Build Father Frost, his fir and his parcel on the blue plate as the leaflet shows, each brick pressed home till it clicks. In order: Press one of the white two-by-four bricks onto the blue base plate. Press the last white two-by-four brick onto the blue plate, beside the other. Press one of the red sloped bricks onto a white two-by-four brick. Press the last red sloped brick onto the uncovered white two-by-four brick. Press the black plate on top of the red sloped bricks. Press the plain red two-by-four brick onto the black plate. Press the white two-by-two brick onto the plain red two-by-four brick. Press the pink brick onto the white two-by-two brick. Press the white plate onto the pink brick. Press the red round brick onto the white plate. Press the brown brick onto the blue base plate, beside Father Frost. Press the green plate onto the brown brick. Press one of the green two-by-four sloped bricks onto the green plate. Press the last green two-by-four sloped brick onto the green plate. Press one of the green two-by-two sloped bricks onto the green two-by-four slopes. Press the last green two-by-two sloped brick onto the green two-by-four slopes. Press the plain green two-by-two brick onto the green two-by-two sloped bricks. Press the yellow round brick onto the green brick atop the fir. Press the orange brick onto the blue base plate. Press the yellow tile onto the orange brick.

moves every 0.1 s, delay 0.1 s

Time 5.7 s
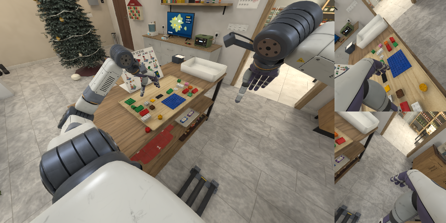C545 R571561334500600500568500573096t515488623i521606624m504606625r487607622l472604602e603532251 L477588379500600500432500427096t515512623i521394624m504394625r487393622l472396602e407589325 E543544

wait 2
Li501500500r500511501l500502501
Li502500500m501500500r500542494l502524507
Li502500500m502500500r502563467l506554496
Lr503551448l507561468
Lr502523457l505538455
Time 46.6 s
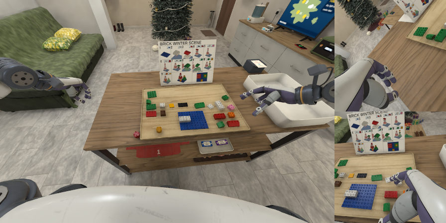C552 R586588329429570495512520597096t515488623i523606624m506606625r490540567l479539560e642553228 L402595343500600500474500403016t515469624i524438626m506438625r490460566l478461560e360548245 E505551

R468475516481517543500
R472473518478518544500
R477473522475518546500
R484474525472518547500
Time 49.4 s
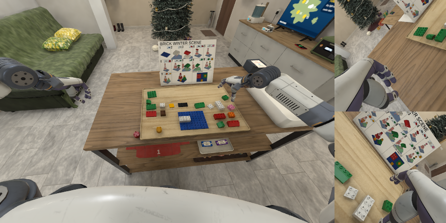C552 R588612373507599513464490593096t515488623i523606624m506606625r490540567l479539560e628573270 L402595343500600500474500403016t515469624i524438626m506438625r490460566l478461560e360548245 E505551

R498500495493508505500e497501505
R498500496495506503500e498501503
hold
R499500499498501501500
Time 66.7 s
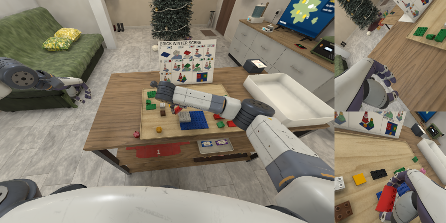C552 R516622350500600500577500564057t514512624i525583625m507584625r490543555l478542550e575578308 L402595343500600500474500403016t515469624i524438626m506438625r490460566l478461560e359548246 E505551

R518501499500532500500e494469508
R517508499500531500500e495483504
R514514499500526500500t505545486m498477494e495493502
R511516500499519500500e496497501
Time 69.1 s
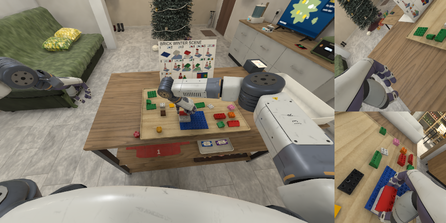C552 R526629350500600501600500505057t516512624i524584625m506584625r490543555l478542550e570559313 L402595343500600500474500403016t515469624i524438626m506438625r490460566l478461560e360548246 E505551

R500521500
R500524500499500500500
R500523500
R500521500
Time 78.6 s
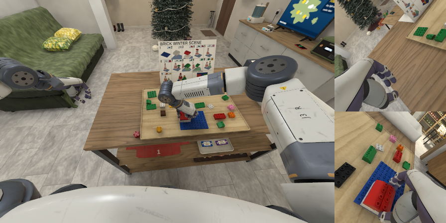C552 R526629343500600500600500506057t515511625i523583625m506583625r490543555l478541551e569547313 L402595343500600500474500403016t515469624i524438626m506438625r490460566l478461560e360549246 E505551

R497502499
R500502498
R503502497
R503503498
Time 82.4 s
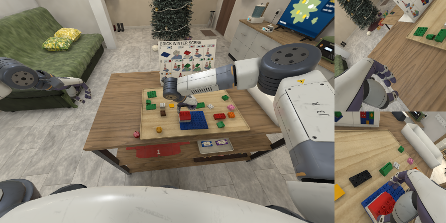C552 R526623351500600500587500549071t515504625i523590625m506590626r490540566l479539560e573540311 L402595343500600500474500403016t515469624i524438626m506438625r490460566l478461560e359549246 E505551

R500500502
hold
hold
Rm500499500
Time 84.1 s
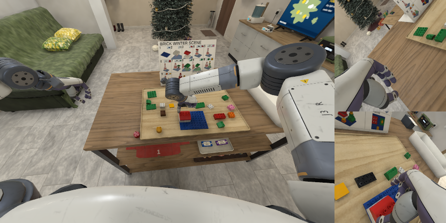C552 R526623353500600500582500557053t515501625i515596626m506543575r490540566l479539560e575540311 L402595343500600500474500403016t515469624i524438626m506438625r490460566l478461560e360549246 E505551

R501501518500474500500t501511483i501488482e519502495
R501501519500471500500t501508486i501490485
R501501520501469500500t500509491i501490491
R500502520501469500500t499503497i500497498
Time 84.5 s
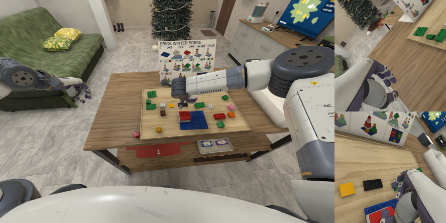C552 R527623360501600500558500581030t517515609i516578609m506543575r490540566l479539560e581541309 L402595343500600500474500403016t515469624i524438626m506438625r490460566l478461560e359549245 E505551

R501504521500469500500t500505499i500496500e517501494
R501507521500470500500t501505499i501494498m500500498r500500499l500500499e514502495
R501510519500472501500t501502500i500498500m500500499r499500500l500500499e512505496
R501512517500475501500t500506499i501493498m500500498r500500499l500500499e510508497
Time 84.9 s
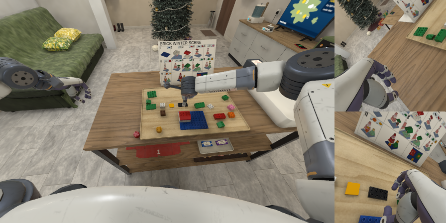C552 R527625368501600500521500598021t516521606i517572607m506543574r490540566l479539560e588541307 L402595343500600500474500403016t515469624i524438626m506438625r490460566l478461560e359549245 E505551

R501512513500481501500t500499501i500501501m500500501r500500501l500500501e507508498
R501510509501487500500t500504499i500495499m500500499r500500499l500500499
R500506504t500497500i499504501m500500501r500500501l500500501
Rt500498500
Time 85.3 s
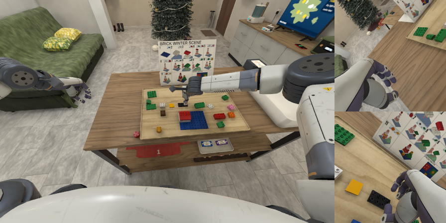C552 R527628373500600500496500600017t517524606i517569607m506543574r490540566l478539559e590543306 L402595343500600500474500403016t515469624i524438626m506438625r490460566l478461560e359549245 E505551

Rt500497501
R500500500
hold
R500509500
R499521500
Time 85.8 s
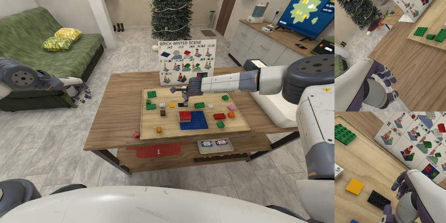C552 R527630373501600501493499600020t517522606i517572607m506543574r490540566l478539560e591544306 L402595343500600500474500403016t515469624i524438626m506438625r490460566l478461560e359549246 E505551

R499529499499499500500
R500527500
R500519500500500500500
R500510500
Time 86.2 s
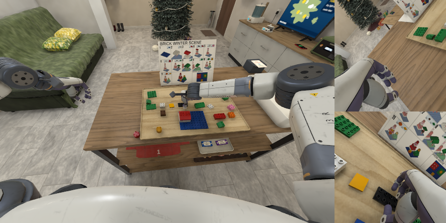C552 R527638373501600500492500600020t517522606i517572607m506543574r490540566l478539560e589550307 L402595343500600500474500403016t515469624i524438626m506438625r490460566l478461560e360549245 E505551

Re499499500
hold
hold
hold
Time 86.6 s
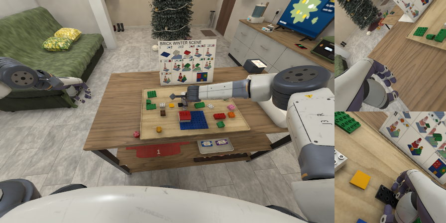C552 R527641373500600500492500600020t517522606i517572607m506543574r490540566l478539560e589551308 L402594343500600500474500403016t515469624i524438626m506438625r490460566l478461560e359549246 E505551

R500501500t501505500i501495500
hold
hold
R500501500t500498500i499500500
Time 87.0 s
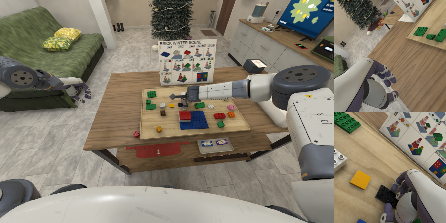C552 R527641373500600500492500600015t517525607i517568607m506543574r490540566l478539560e589551308 L402594343500600500474500403016t515469624i524438626m506438625r490460566l478461560e359549246 E505551

Rt500501499i500498499m500500499r500500499l501500499
R500501500t500502499i501497499m500500497r500500497l501500497
R500498500t500503499i501496499
R500494500t500503499i500496499m500500497r500500497l500500497
R500491500t500504499i500495499m500500497r500500497l500500498
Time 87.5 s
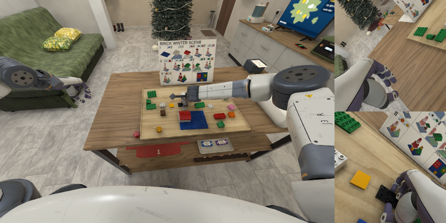C552 R527640373500600500492500600015t517525606i518568607m506543571r490540564l479539557e589551308 L402594343500600500474500403016t515469624i524438626m506438625r490460566l478461560e359549246 E505551

R500488500t500505498i500494498m500500497r500500497l500500498
R500486500t500506498i501493498m500500497r500500497l501501498
R500485500m501500497r500500497l501501498
R500489500
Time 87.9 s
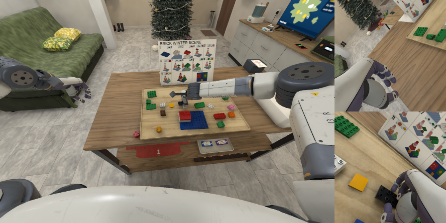C552 R527636373500600500492500600015t517525607i517567608m506543568r490540560l479540555e590549307 L402594343500600500474500403016t515469624i524438626m506438625r490460566l478461560e359549246 E505551

Rm500500497r500501498l500500498
hold
hold
R500494500m500501499r499501499l500501499
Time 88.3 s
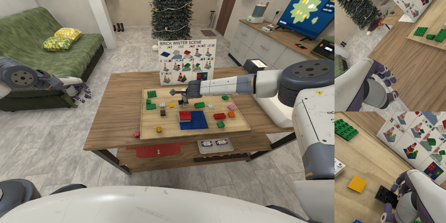C552 R527634373500600500492500600015t517525607i517567608m506543564r490541558l479540552e590547307 L402594343500600500474500403016t515469624i524438626m506438625r490460566l478461560e359549246 E505551

R500486498e502487498
R500477491
R500474481m500501499r500501499l500501499
R499475465
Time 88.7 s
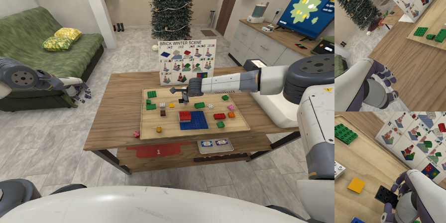C552 R527628371500600500492500600015t517525607i517567608m506544563r490541557l478541552e591544306 L402595343500600500474500403016t515469624i524438626m506438625r490460566l478461560e360549245 E505551

R499479453500501500500e518483488
R499491449e515490490
R499504454499501500500e512497493
R500514465499501500500e507506497
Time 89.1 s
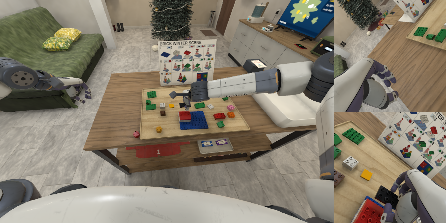C552 R526622355500600501493499600016t517525607i517567608m506545563r490542556l478542551e598538302 L402595343500600500474500403016t515469624i524438626m506438625r490460566l478461560e359549246 E505551

R500516478
R500511489
hold
hold
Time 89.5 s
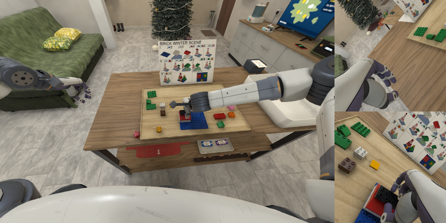C552 R526627346500600500494500600016t517525607i517567608m506545563r490542556l478542551e599540301 L402595343500600500474500403016t515469624i524438626m506438625r490460566l478461560e359549245 E505551

hold
hold
R498504500t501510496i502490495r500501500
R498507499t501513495i502487494
R499507500
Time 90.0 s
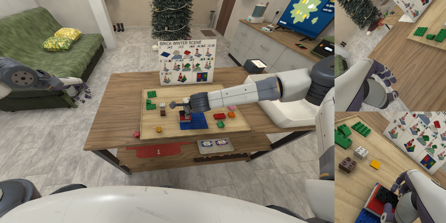C552 R526627346500600500494500600016t517525607i517567608m506545563r490543556l478542551e599540301 L402595343500600500474500403016t515469624i524438626m506438625r490460566l478461560e359549246 E505551

R502503503
R503502504t501514495
hold
R500502501
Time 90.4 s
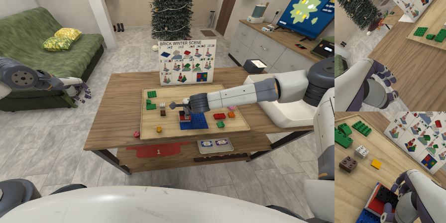C552 R526628347500600500494500600016t517525607i517567608m506545563r490543556l478542551e599542302 L402595343500600500474500403016t515469624i524438626m506438625r490460566l478461560e360549246 E505551

R498502498
R499502497
R501502496
R502502499
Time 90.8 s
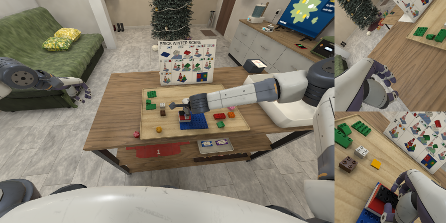C552 R526628347500600500494500600016t517525607i517567608m506545563r490543556l478542551e599542302 L402595343500600500474500403016t515469624i524438626m506438625r490460566l478461560e359549245 E505551

R502502503
R501502503
R500504501
R499508500
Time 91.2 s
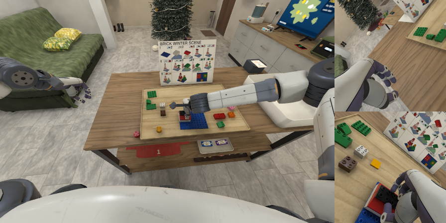C552 R526628347500600500494500600016t518525607i517567608m506545563r490543556l478542551e600542302 L402594343500600500474500403016t515469624i524438626m506438625r490460566l478461560e360549246 E505551

R499512499e496505503
R499516499
R500518500
R500516500
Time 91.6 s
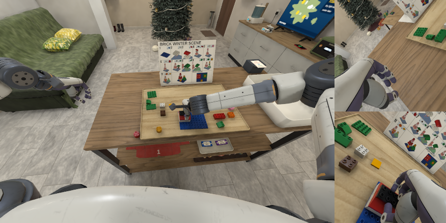C552 R526631347500600501494499600014t517526606i517567607m506545563r490543556l478542551e599543303 L402595343500600500474500403016t515469624i524438626m506438625r490460566l478461560e359549246 E505551

R501510500
R501505500
R501500500
R500499500
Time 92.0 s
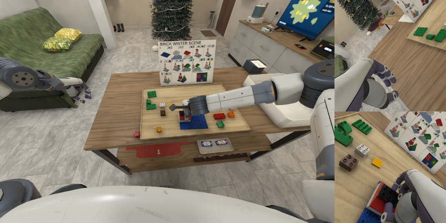C552 R526631347500600501494499600014t517526605i518567606m506545563r490543556l478542551e599544303 L402595343500600500474500403016t515469624i524438626m506438625r490460566l478461560e359549246 E505551

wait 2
R500501500
hold
Rt500506498i501493498
R500499500t500501500i500499500
Rt500498500i500502500
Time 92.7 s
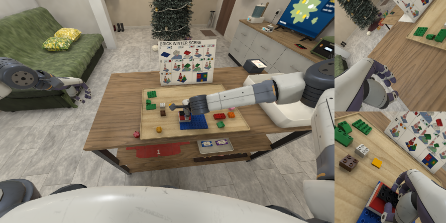C552 R526630347500600500494500600015t517526606i517567607m506545563r490543556l478542551e599543302 L402595343500600500474500403016t515469624i524438626m506438625r490460566l478461560e359549246 E505551

Rt500496500i500503500
R500500501
hold
R500497500i500501500m500499504r500498502l500499501
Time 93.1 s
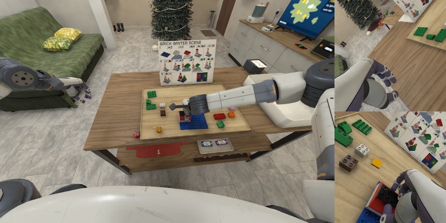C552 R526630347500600500494500600020t517522606i517570607m506545563r490543556l478542551e599543302 L402595343500600500474500403016t515469624i524438626m506438625r490460566l478461560e359549245 E505551

R500493500m500498507r500499504l500499503
R500490500m500498508r500499503l500499504
R500490500i499501500m500500506r500499507l501497504
R500492500m500501504r500499505l501499505
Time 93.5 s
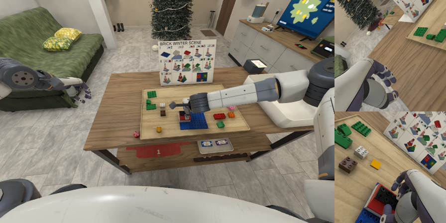C552 R526627347500600500494500600020t517522606i517571607m506543570r490541560l478541554e599542302 L402595343500600500474500403016t515469624i524438626m506438625r490460566l478461560e359549246 E505551

Rm500501503r500499505l501499504
Rm500500502
hold
Rl500500501
Rt500506500i501494500
R501501499t500508500i500497500
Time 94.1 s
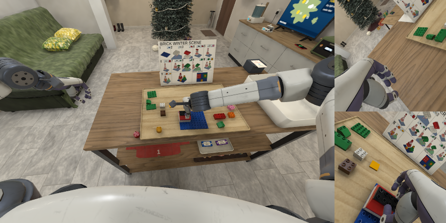C552 R526626347500600500494500600020t517522606i517572607m506543574r490540566l479539559e600540301 L402595343500600500474500403016t515469624i524438626m506438625r490460566l478461560e359549245 E505551

R502502499t500509497i501492497m500500498r500500498l500500498e499498500
Rt500506500i500495500m500500501r500500501l501500500
Rt500502501i500496501m500500501r500500501
Rt500498502i500497502m500500501r500500501l500500501
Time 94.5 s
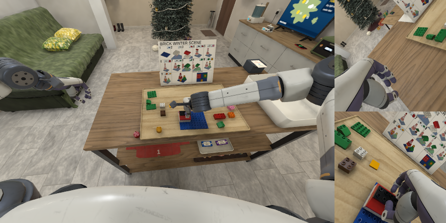C552 R527626346500600500494500600007t517531605i518565606m506543573r490540565l479539559e600540301 L402595343500600500474500403016t515469624i524438626m506438625r490460566l478461560e359549246 E505551

R500501500t500499500
R500504500t500501500i500499500
R500508500t501509495i502490495m500500498r500500498l500500499
R500513500t500502500i500499500m500501500r499500500l501500500
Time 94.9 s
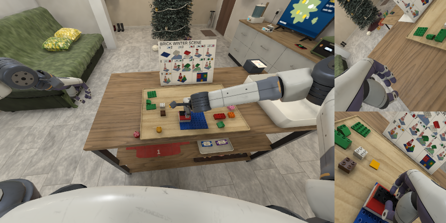C552 R527627346500600500494500600006t517531606i518562608m506543574r490540566l478539560e600540301 L402595343500600500474500403016t515469624i524438626m506438625r490460566l478461560e359549246 E505551

R500518500t501504498i501495498m500500499r500500499l501500499
R500521499t501505499i501494498m500500497r500500497l501500497
R500524499
R499523497t501502502i501496501m500500497r500500497
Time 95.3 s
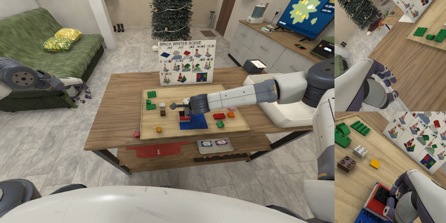C552 R527629348500600502494498600000t518538601i519557604m506543572r490540564l479539558e599543303 L402595343500600501474501403016t515469624i524438626m506438625r490460566l478461560e359549246 E505551

R499519495t500498504i499500504m500500497r500500497l501500498
R499511495t500496505i499501505m500500497l501501498e497501502
R499501495i499502505m500500497r500500497l500501498
R499490496t500494505i499503505m500500497r500501498l500501498
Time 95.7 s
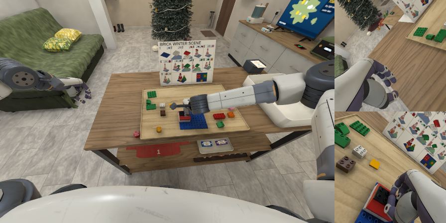C552 R527630348500600502495498600000t518542600i520555602m507544568r490540561l479539555e599543303 L402595343500600500474500403016t515469624i524438626m506438625r490460566l478461560e359549246 E505551

R499481496i499504504m500501499
R500481498t499496503m500500501r500502500l500500501
Rt499496502i499503501m500500506r500500504l500499504
Rm500500506
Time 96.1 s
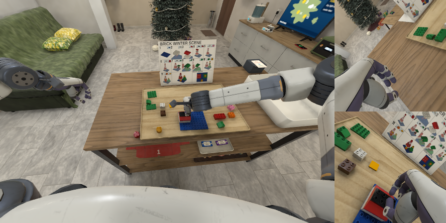C552 R526624346500600500494500600000t518536605i518559607m507544566r491541559l479540553e600539301 L402595343500600500474500403016t515469624i524438626m506438625r490460566l478461560e360549246 E505551

Rm500500506
Rr499500502l500500502
Rt500499501i500502502m500499502
Rt500492509i498510511m499500510r500500501
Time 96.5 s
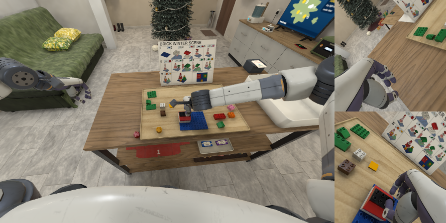C552 R527624346500600500494500600004t517533606i518561608m507543573r490540563l479539557e600539300 L402595343500600500474500403016t515469624i524438626m506438625r490460566l478461560e359549245 E505551

Rt501480517i499525518m498512534r500500501
Rt499466516i502537514m497541548r500500502
Rt499467508i506531504m500561538l500500501
Rt498476500i506517498m501543517
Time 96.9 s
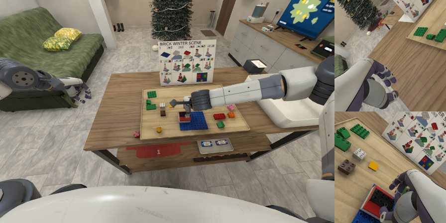C552 R527624346500600500494500600044t518513623i517588626m505555609r490540565l478539558e600539301 L402595343500600500474500403016t515469624i524438626m506438625r490460566l478461560e359549245 E505551

Rt498488498i505507499m502526502
Rm501510499
hold
R501499500t500511501i500488501m501491499
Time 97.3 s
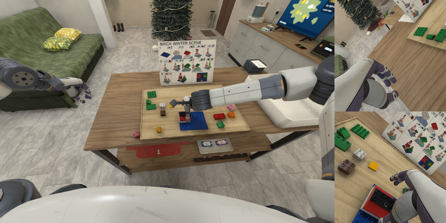C552 R527624346500600500494500600096t515489623i524605624m506604626r490540566l478539559e600539301 L402595343500600500474500403016t515469624i524438626m506438625r490460566l478461560e359549246 E505551

R505496500i500484501m500488500
R513494501t500514500i500486500m500488500e510493492
R526495501t500511500i500488500m500487500e520493485
R539498501500499500500t500512500i500487500m500488500e530495477
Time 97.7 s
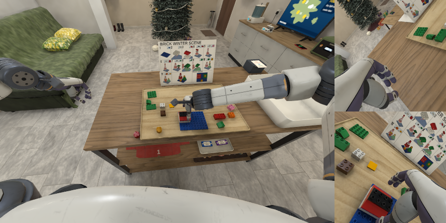C552 R528623346500600500494500600080t515499624i524592625m506595625r490540566l478539559e602538299 L402595343500600500474500403016t515469624i524438626m506438625r490460566l478461560e360549245 E505551

R549499502t500514500i500487500m500488500e536499471
R554500502500498500500t500512500i500495500m500488500e542507464
R556500502t500509500i500495500m500495500e543511460
R555501501500498500500t500502500m500495500e539513459
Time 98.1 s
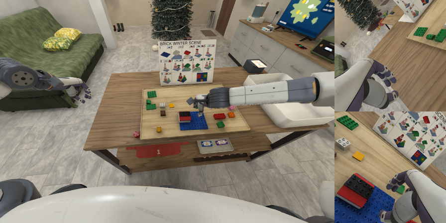C552 R545622347500600500493500600046t515516624i524576625m506579625r490540566l478539559e615537289 L402595343500600500474500403016t515469624i524438626m506438625r490460566l478461560e359549245 E505551

R556501502t500499500i499500500m500499500e534514459
R553502502500499500500t500510498i499495499m500493498r500500499l501500499
R549504502500499500500t500502500i500499500m500499500r500499500l501500500
R541506502t501513498i500493499m500494499r500500499l501500499e517510472
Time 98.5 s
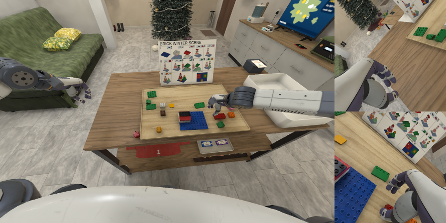C552 R564622348500600500491500600041t515519624i523575625m506575625r490540566l478539559e628542273 L402595343500600500474500403016t515469624i524438626m506438625r490460566l478461560e359549246 E505551

R530509501t500496501i501501501m500502501r500500501l500500501e512513480
R519510500
R509506501
hold
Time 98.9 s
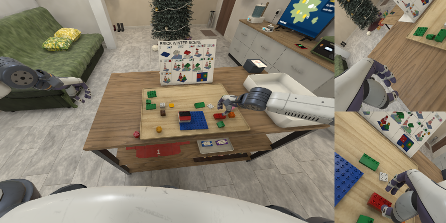C552 R579625348500600500490500599034t515523624i524572625m506572625r490540566l479539559e633546265 L402594343500600500474500403016t515469624i524438626m506438625r490460566l478461560e359549246 E505551

hold
hold
R499511499
R498520499500499500500
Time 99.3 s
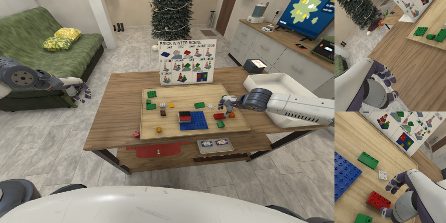C552 R580626348500600500490500599037t515520625i524573626m506573625r490540566l478539560e633546265 L402594343500600500474500403016t515469624i524438626m506438625r490460566l478461560e360549246 E505551

R499525499
R500520500
R500512500
hold
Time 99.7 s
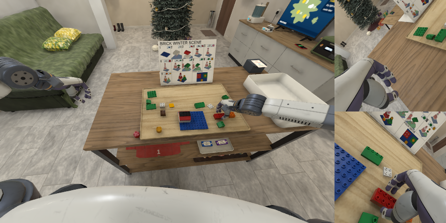C552 R580632348500600500489500599037t515520625i524573626m506573625r490540566l478539560e633550267 L402594343500600500474500403016t515469624i524438626m506438625r490460566l478461560e359549245 E505551

hold
hold
R500501500t500506500i500494500m500495500
R500502500
R500502500t500506500i500494500m500495500
